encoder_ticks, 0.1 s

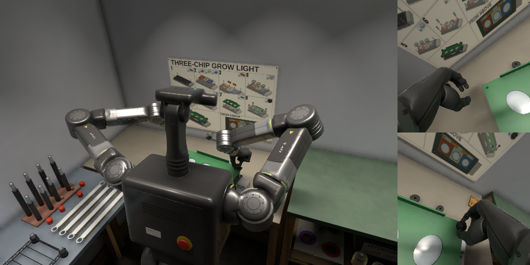R joints 123 18 -117 119 -111 82 -56, 457 -58 99, 0 0 -100, 94 -35 0, 11, tips 14 28 124, 15 63 125, 7 45 62, -10 43 56, -22 42 51. L joints 130 65 -117 121 70 -63 60, 494 269 153, 0 0 -100, -100 2 0, 18, tips 15 -30 125, 24 -63 126, 6 -63 125, -10 -40 66, -21 -39 60. Torso joints 190. Base. Camera -460 -323 896, 76 37 -54, 39 -92 -7
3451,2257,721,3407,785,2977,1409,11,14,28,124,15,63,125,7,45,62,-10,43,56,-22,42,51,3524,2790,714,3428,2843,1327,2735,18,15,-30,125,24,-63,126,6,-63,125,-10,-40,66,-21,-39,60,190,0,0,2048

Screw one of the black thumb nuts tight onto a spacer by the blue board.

3447,2241,726,3390,809,3003,1446,0,23,72,102,24,24,103,7,45,62,-10,43,56,-22,42,51,3524,2790,714,3428,2843,1327,2734,18,15,-30,125,24,-63,126,6,-63,125,-10,-40,66,-21,-39,60,190,0,0,2048
